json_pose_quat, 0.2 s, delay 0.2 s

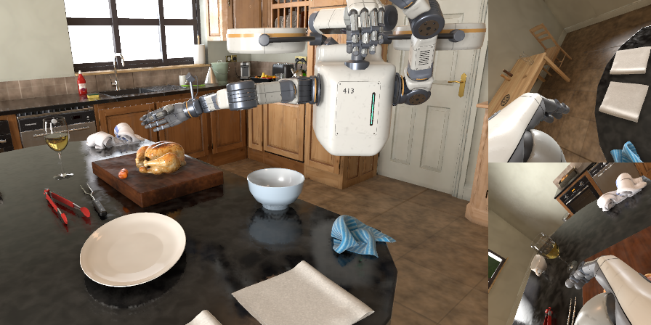R 84 -702 243, 59 -77 -24, -80 -56 -19, 64, tips 18 8 124, 21 83 125, 4 91 125, -16 134 108, -36 121 88. L 432 -81 477, 0 0 -100, -100 0 0, 96, tips 15 12 123, 21 -106 124, 4 -106 125, -13 -107 122, -28 -104 102. Camera 1382 -249 511, -95 -9 -31, -9 100 -2
{"right": {"position": [0.084, -0.702, 0.243], "rotation": [0.217, 0.670, -0.413, 0.577], "gripper": 0.064, "thumb": [0.018, 0.008, 0.124], "index": [0.021, 0.083, 0.125], "middle": [0.004, 0.091, 0.125], "ring": [-0.016, 0.134, 0.108], "little": [-0.036, 0.121, 0.088]}, "left": {"position": [0.432, -0.081, 0.477], "rotation": [0.001, 0.707, -0.707, 0.000], "gripper": 0.096, "thumb": [0.015, 0.012, 0.123], "index": [0.021, -0.106, 0.124], "middle": [0.004, -0.106, 0.125], "ring": [-0.013, -0.107, 0.122], "little": [-0.028, -0.104, 0.102]}}

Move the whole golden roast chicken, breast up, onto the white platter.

{"right": {"position": [0.079, -0.713, 0.225], "rotation": [0.135, 0.842, -0.345, 0.393], "thumb": [0.018, 0.007, 0.124], "middle": [0.004, 0.090, 0.125], "little": [-0.037, 0.120, 0.089]}, "left": {"position": [0.433, -0.081, 0.477]}}
